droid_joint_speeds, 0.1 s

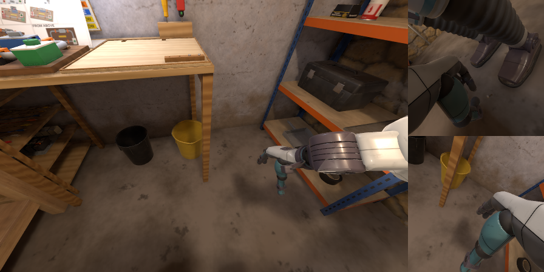R joints 3 106 18 144 44 -57 81, 556 -301 542, -14 0 -99, 99 0 -14, 119, tips 21 -14 152, 30 130 154, 6 130 155. L joints 41 51 -66 115 54 -46 -71, 218 114 125, 0 0 -100, 45 89 0, 6, tips 24 -40 133, 27 -77 136, 9 -55 92. Torso joints 95. Base. Head -8 45. Camera 326 -11 1018, 70 -10 -71, -14 -99 0

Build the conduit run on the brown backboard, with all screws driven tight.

[0.00, 0.00, 0.00, 0.00, 0.00, 0.00, 0.00, 0.00, 0.000, 0.000, 0.000, 0.000, 0.000, 0.000, 0.000, 0.000, 0.000, -0.01, -0.01, -0.01, -0.03, 0.00, 0.03, -0.03, 0.95, 0.000, 0.000, 0.000, 0.000, 0.000, 0.000, 0.000, 0.000, 0.000, 0.000, 0.000, 0.000, 0.00, 0.00, 0.00]
